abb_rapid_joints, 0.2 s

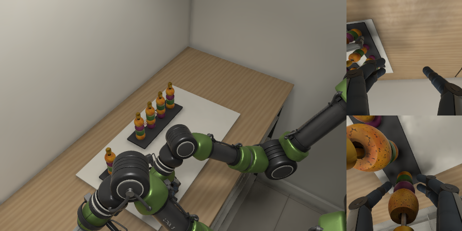R joints -34 24 97 17 -84 158, 533 120 69, 1 1 -100, -50 -87 -1, 52, tips 0 -35 145, 12 34 146, -12 34 147. L joints 8 28 119 -28 -108 -129, 603 319 216, 33 -12 -94, 35 94 1, 79, tips 0 49 145, 12 -48 146, -12 -47 146. Torso joints 588. Base. Camera 300 519 900, 30 -63 -71, -90 -43 0
T_ROB_R: MoveAbsJ [-33.7,24.1,97.5,16.7,-84.1,157.7], vmax, fine, tool0;
T_ROB_R: g_MoveTo 51.6;
T_ROB_R: Set_thumb [0.0,-34.9,145.1];
T_ROB_R: Set_index [11.5,33.7,146.4];
T_ROB_R: Set_middle [-11.5,33.9,146.6];
T_ROB_L: MoveAbsJ [7.6,28.3,118.8,-28.0,-107.9,-129.0], vmax, fine, tool0;
T_ROB_L: g_MoveTo 79.0;
T_ROB_L: Set_thumb [0.0,48.6,145.3];
T_ROB_L: Set_index [11.5,-47.5,146.5];
T_ROB_L: Set_middle [-11.5,-47.3,146.4];
Set_torso [588.4];
Set_base [0.0,0.0,0.0];

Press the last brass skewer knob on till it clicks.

T_ROB_R: MoveAbsJ [-33.6,22.9,95.7,16.8,-82.0,156.8], vmax, fine, tool0;
T_ROB_R: g_MoveTo 51.8;
T_ROB_R: Set_thumb [0.0,-34.3,145.1];
T_ROB_R: Set_index [11.5,33.6,146.4];
T_ROB_R: Set_middle [-11.5,33.4,146.5];
T_ROB_L: MoveAbsJ [7.6,28.6,118.2,-28.0,-107.8,-129.0], vmax, fine, tool0;
T_ROB_L: g_MoveTo 79.6;
T_ROB_L: Set_thumb [0.0,48.9,145.2];
T_ROB_L: Set_index [11.5,-47.9,146.5];
T_ROB_L: Set_middle [-11.5,-47.7,146.4];
Set_torso [587.0];
